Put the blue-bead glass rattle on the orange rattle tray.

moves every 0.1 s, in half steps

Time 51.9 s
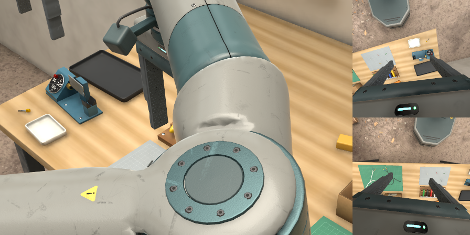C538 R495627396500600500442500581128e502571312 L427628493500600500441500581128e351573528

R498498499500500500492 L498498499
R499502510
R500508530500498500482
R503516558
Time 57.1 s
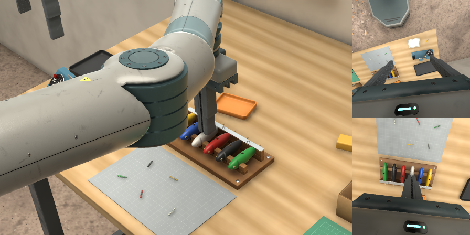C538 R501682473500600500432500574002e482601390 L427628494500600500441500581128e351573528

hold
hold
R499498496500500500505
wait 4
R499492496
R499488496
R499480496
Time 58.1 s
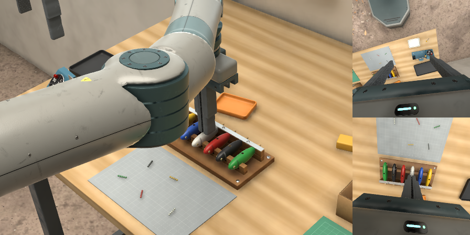C538 R501681473500600500432500574002e482600390 L427628494500600500441500581128e351573528

R499476496
R499474496
R499472496
R499466496
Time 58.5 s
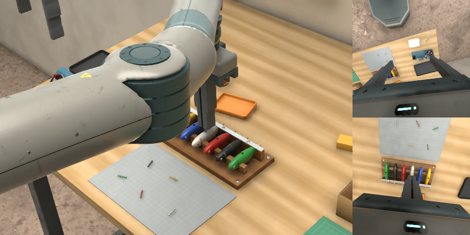C538 R502678472500600500432500574003e483598389 L427628494500600500441500581128e351573528

R499460497500500500505
R499468497
hold
R497492497
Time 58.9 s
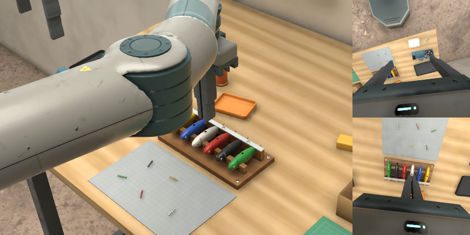C538 R502673472500600500432500574003e484595389 L427628494500600500441500581128e351573528

hold
hold
L499498496
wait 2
R507492511506500494500
R516486527514500486500
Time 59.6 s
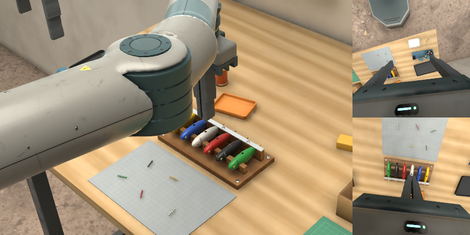C538 R502673473501600500432500574003e484595389 L427628494500600500441500581128e351573528

R527484548523500476500
R535486563530500470500
R540492574533500467500
R541498576534500465500
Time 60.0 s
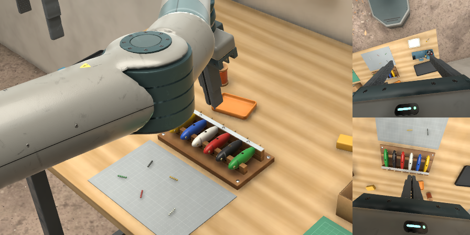C538 R507671482515598514433500574003e484594389 L427628493500600500441500581128e351573528

R541506576534500463500
R541514576536500464500
R540526574536500464500
R539536569536500464500
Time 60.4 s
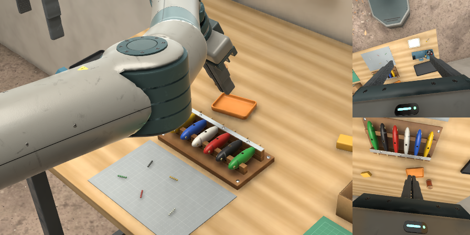C538 R514673495534589531433500574003e483597390 L427628494500600500441500581128e351573528

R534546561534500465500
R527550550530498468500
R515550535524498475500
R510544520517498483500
